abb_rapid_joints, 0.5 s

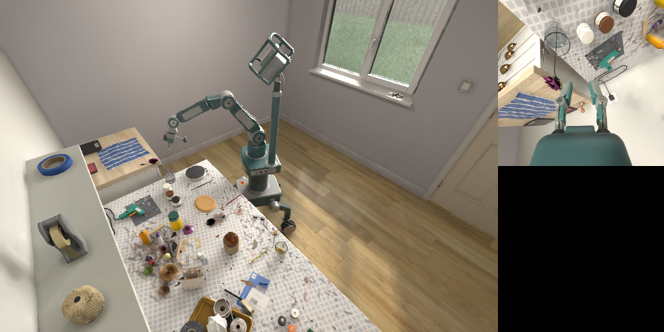R joints -7 28 82 16 48 1, 642 115 286, 35 24 -91, 0 97 26, 26. Base. Camera 360 1421 1210, -15 -74 -65, -98 20 0
MoveAbsJ [-6.8,28.4,82.3,15.5,47.8,1.3], vmax, fine, tool0;
g_MoveTo 26.0;
Set_base [0.0,0.0,0.0];

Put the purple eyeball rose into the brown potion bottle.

MoveAbsJ [-2.9,34.5,77.9,18.2,47.2,-4.3], vmax, fine, tool0;
Set_base [0.1,0.1,0.0];
